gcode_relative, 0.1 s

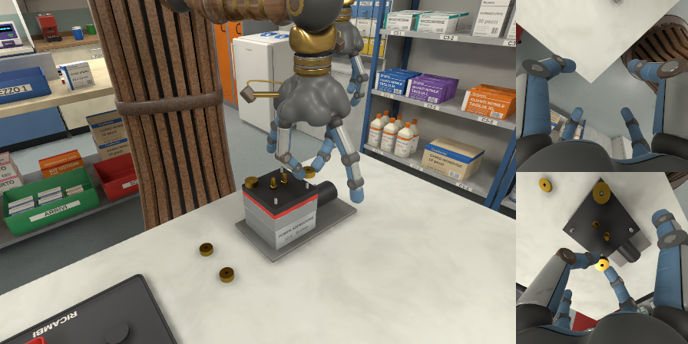R 554 284 162, 0 0 -100, -40 92 0, 20, tips 0 -20 178, 116 0 177, 0 20 178, -115 0 177. L 258 461 199, 0 0 -100, 40 -92 0, 126, tips 0 73 179, 73 0 179, 0 -73 179, -73 0 178. Camera 1040 97 472, -84 15 -52, 21 98 -5

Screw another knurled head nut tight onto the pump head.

T1 G91 G1 X0.3 Y-0.1 Z-7.5 A0.0 B0.0 C0.0 S5.4
T2 G91 G1 X0.0 Y0.0 Z0.0 A0.0 B0.0 C0.0 S126.0
